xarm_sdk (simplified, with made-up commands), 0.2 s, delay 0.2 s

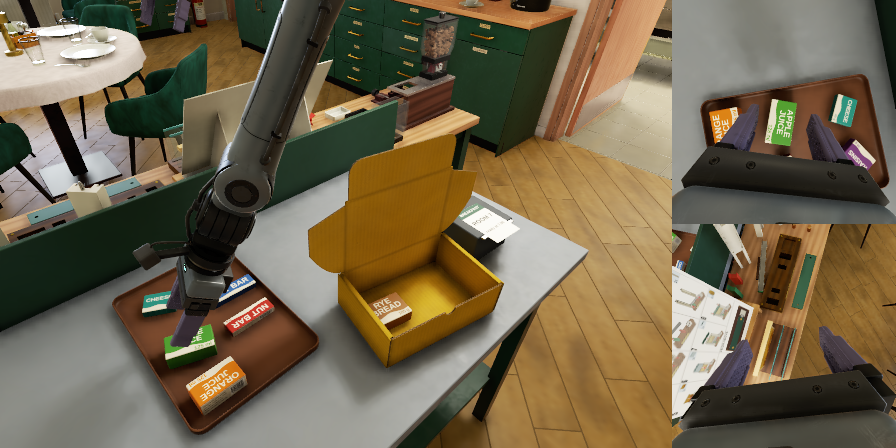R 571 -22 369, 20 46 -86, 95 -30 6, 94. L 295 656 92, 44 24 -87, 49 -87 0, 68. Base. Camera -7 1041 628, 10 -77 -63, -99 -13 0
right.set_servo_cartesian([571.3, -22.2, 368.9, 176.1, -29.9, 74.6])
right.set_gripper_position(850)
left.set_servo_cartesian([294.5, 656.2, 92.0, 179.9, -30.0, 29.3])
left.set_gripper_position(616)
base.move(0.0, 0.0, 0.0)

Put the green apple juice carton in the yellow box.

right.set_servo_cartesian([571.5, -22.2, 369.2, 176.0, -29.9, 74.6])
left.set_servo_cartesian([294.3, 656.1, 81.5, 179.9, -30.1, 29.4])
left.set_gripper_position(588)
base.move(0.1, -0.1, 0.0)
